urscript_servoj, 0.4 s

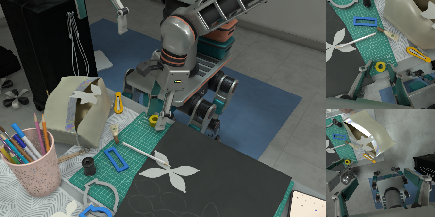R joints 131 6 -92 93 -101 109 -128, 493 41 224, 0 0 -100, 0 -100 0, 144. L joints -35 136 33 126 97 -48 58, 539 262 29, 23 -13 -96, -50 -87 0, 55. Torso joints 162. Camera 1041 653 619, -61 -44 -66, -59 81 0
servoj([2.2803, 0.0969, -1.6029, 1.6212, -1.7695, 1.8952, -2.2338]) # right
rq_move(0) # right
servoj([-0.6040, 2.3669, 0.5792, 2.2063, 1.6907, -0.8418, 1.0111]) # left
rq_move(157) # left
set_torso([0.162])

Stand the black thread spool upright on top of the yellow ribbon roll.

servoj([2.2755, 0.0966, -1.6049, 1.6202, -1.7699, 1.8931, -2.2341]) # right
servoj([-0.5452, 2.3479, 0.5954, 2.1991, 1.7953, -0.8799, 0.9275]) # left
set_torso([0.163])
